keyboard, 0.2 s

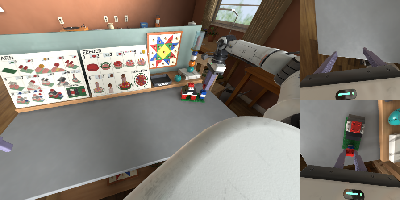R 368 404 554, -1 100 -1, 11 1 99, 31. L -520 346 110, 0 100 0, 86 0 51, 106. Base. Head -37 44. Camera 510, 0 69 72, 100 0 0

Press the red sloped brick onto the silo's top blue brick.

R> d3 f10 w2 e1 x10
